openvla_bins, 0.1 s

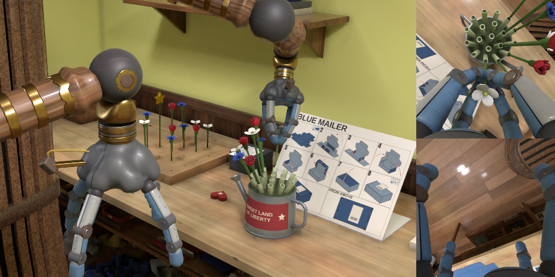R -147 169 970, -2 94 34, 49 -28 82, 195, tips 0 -110 179, 109 0 179, 0 109 179, -109 0 179. L 209 0 1716, -11 99 -13, -64 -17 -75, 0, tips 0 10 180, 11 0 180, 0 -10 180, -10 0 180. Camera 816, 2 -94 -34

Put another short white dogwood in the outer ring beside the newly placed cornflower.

128 128 128 128 128 128 255 128 128 128 128 128 128 128 128 128 128 128 128 128 130 128 128 128 128 0 128 128 128 128 128 128 128 128 128 128 128 128
